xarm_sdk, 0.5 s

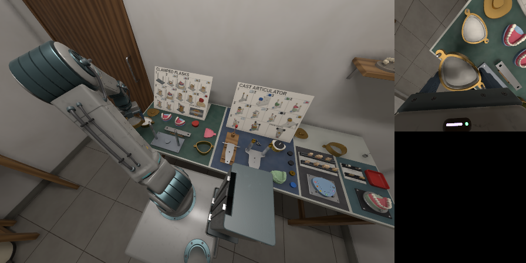R 439 -299 146, 0 0 -100, -68 -73 0, 91. Base. Head -74 54. Camera -55 79 733, 17 -57 -80, -96 -28 0
arm.set_servo_cartesian([439.0, -298.8, 145.6, -179.9, 0.3, -43.0])
arm.set_gripper_position(700)
base.move(0.0, 0.0, 0.0)
head.move(-73.5, 53.5)

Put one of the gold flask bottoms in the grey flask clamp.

arm.set_servo_cartesian([374.1, -299.1, 222.1, -180.0, 0.2, -44.4])
arm.set_gripper_position(619)
base.move(-0.1, 0.0, 0.0)
